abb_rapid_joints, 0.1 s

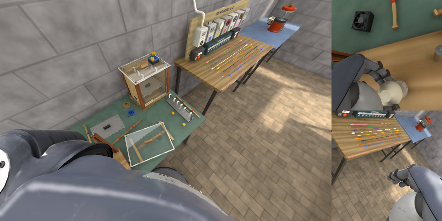R joints -7 125 28 103 111 -65 29, 497 -355 1377, 0 0 -100, 100 0 0, 96, tips 15 -12 123, 21 106 124, 4 106 125, -13 107 122, -28 104 102. L joints -66 -5 33 122 18 -55 59, 5 388 800, -3 -39 -92, -5 -92 39, 35, tips 15 -18 124, 24 -68 125, 6 -68 125, -10 -42 56, -22 -41 51. Torso joints 824. Base. Head 21 56. Camera 116 25 1523, 52 20 -83, 36 -93 0
T_ROB_R: MoveAbsJ [-7.1,124.9,27.6,102.6,111.1,-64.9,28.9], vmax, fine, tool0;
T_ROB_R: g_MoveTo 96.0;
T_ROB_R: Set_thumb [14.9,-12.0,123.1];
T_ROB_R: Set_index [21.1,105.6,124.2];
T_ROB_R: Set_middle [3.9,106.3,125.3];
T_ROB_R: Set_ring [-12.6,106.7,121.6];
T_ROB_R: Set_little [-28.2,104.4,102.2];
T_ROB_L: MoveAbsJ [-66.3,-4.7,32.9,121.9,18.2,-55.2,59.4], vmax, fine, tool0;
T_ROB_L: g_MoveTo 35.2;
T_ROB_L: Set_thumb [14.9,-18.2,124.3];
T_ROB_L: Set_index [24.0,-68.3,125.3];
T_ROB_L: Set_middle [5.9,-68.4,125.5];
T_ROB_L: Set_ring [-9.7,-41.7,56.4];
T_ROB_L: Set_little [-21.9,-41.3,51.2];
Set_torso [824.2];
Set_base [0.0,0.0,0.0];
Set_head [20.9,56.4];

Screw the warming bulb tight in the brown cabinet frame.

T_ROB_R: MoveAbsJ [-7.1,124.9,27.7,102.5,111.2,-64.9,28.8], vmax, fine, tool0;
T_ROB_L: MoveAbsJ [-66.8,-3.9,34.2,120.9,25.8,-50.5,31.9], vmax, fine, tool0;
T_ROB_L: g_MoveTo 20.7;
T_ROB_L: Set_thumb [16.8,-42.3,118.4];
T_ROB_L: Set_index [22.5,-57.3,122.4];
T_ROB_L: Set_middle [6.2,-55.6,121.5];
T_ROB_L: Set_ring [-10.3,-42.2,55.8];
T_ROB_L: Set_little [-21.5,-41.1,51.4];
Set_torso [823.4];
Set_head [20.8,56.4];
